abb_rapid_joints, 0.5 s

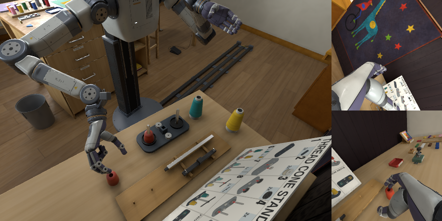R joints -16 75 0 109 12 -54 142, 540 -544 71, 75 13 -65, 17 -98 0, 60, tips 15 9 124, 24 84 125, 6 84 125, -10 40 66, -21 40 59. L joints 46 20 -40 134 2 -85 140, 544 23 349, 62 -78 -2, -76 -61 22, 96, tips 15 12 123, 21 -106 124, 4 -106 125, -13 -107 122, -28 -104 102. Torso joints 661. Base. Camera 837 -660 601, -44 53 -73, 76 65 2
T_ROB_R: MoveAbsJ [-16.1,74.5,0.2,109.4,11.8,-54.0,141.6], vmax, fine, tool0;
T_ROB_R: g_MoveTo 60.0;
T_ROB_R: Set_thumb [15.0,9.2,124.4];
T_ROB_R: Set_index [24.0,84.2,125.0];
T_ROB_R: Set_middle [6.3,84.2,125.0];
T_ROB_R: Set_ring [-9.9,39.9,65.8];
T_ROB_R: Set_little [-21.4,39.7,59.0];
T_ROB_L: MoveAbsJ [46.2,19.8,-40.1,134.1,2.0,-85.3,139.7], vmax, fine, tool0;
T_ROB_L: g_MoveTo 96.0;
T_ROB_L: Set_thumb [15.0,12.0,123.1];
T_ROB_L: Set_index [21.1,-105.6,124.2];
T_ROB_L: Set_middle [4.0,-106.2,125.3];
T_ROB_L: Set_ring [-12.6,-106.9,121.5];
T_ROB_L: Set_little [-28.2,-104.4,102.2];
Set_torso [661.2];
Set_base [0.0,0.0,0.0];

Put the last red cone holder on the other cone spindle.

T_ROB_R: MoveAbsJ [-14.9,75.8,-0.5,102.7,14.1,-47.6,139.9], vmax, fine, tool0;
T_ROB_R: g_MoveTo 60.2;
T_ROB_R: Set_thumb [14.9,8.8,124.2];
T_ROB_R: Set_index [23.9,84.3,125.0];
T_ROB_R: Set_middle [6.3,84.4,124.8];
T_ROB_R: Set_ring [-10.0,40.5,64.9];
T_ROB_R: Set_little [-21.4,38.7,60.0];
Set_base [0.0,-0.1,0.0];
